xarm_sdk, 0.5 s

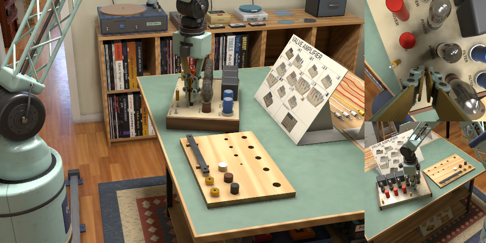R 623 323 94, 0 0 -100, 72 -69 0, 5. Camera 233 -1270 809, 19 87 -45, 98 -22 0
arm.set_servo_cartesian([623.3, 322.9, 94.5, 180.0, 0.0, 46.3])
arm.set_gripper_position(22)

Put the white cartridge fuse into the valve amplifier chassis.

arm.set_servo_cartesian([623.4, 323.0, 93.6, 180.0, 0.1, 46.0])
arm.set_gripper_position(95)
